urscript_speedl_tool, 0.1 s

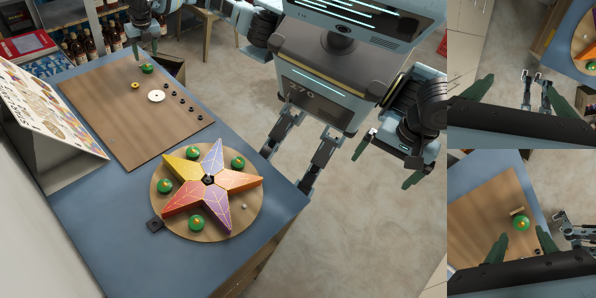R -221 701 958, 1 100 -1, 87 0 49, 57. L 412 546 388, 0 100 0, -80 0 60, 110. Base. Camera 784, 7 79 61, 100 -9 0

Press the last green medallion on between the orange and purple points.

speedl(in_tool([-0.002, -0.002, 0.035, 0.00, 0.00, 0.00]), a=5) # right
rq_move(122) # right
speedl(in_tool([0.000, 0.000, 0.000, 0.00, 0.00, 0.00]), a=5) # left
rq_move(0) # left
set_base([0.000, 0.000, 0.00])
